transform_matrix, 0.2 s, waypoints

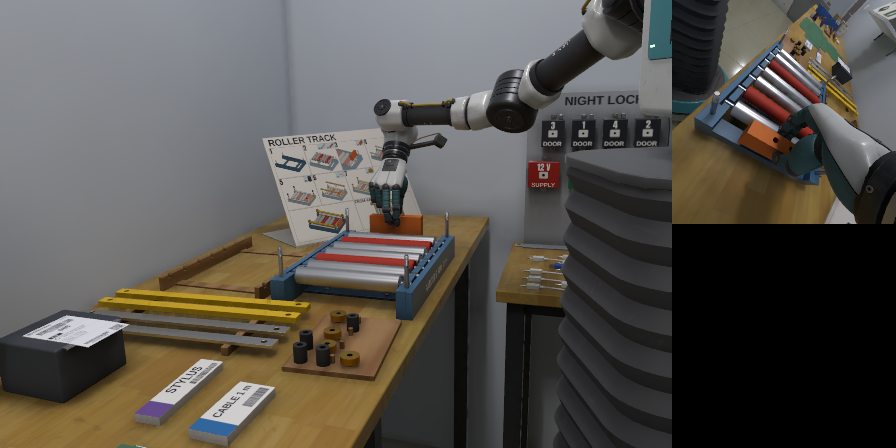R 360 -579 87, 0 2 -100, 35 94 2, 18, tips 15 29 124, 24 62 126, 7 62 125, -10 43 56, -22 42 51. Base. Camera 449 731 380, 4 -97 -22, -100 -3 -4
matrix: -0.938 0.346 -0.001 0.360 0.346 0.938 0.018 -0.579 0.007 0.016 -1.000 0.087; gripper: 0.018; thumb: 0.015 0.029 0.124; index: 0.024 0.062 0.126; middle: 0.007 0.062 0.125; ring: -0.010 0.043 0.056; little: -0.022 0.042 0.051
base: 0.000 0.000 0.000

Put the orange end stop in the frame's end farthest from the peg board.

matrix: -0.938 0.346 -0.001 0.360 0.346 0.938 0.015 -0.579 0.006 0.014 -1.000 0.080; gripper: 0.003; thumb: 0.019 0.056 0.114; index: 0.021 0.046 0.121; middle: 0.006 0.049 0.119; ring: -0.010 0.044 0.055; little: -0.021 0.041 0.051
